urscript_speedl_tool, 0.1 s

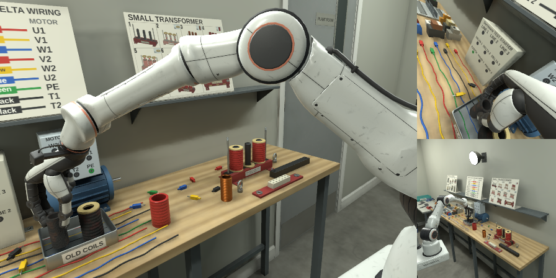R -402 359 584, 0 100 -2, -92 1 38, 31, tips 22 39 177, 35 92 179, 9 91 178, -14 61 80, -31 59 72. Camera 1300, -1 27 96, 100 4 0

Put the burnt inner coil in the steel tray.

speedl(in_tool([-0.002, -0.004, 0.025, 0.00, 0.00, 0.00]), a=5)
rq_move(225)
set_thumb([0.000, 0.000, 0.000])
set_index([0.000, 0.000, 0.000])
set_middle([0.000, 0.000, 0.000])
set_ring([0.000, 0.000, 0.000])
set_little([0.000, 0.000, 0.000])
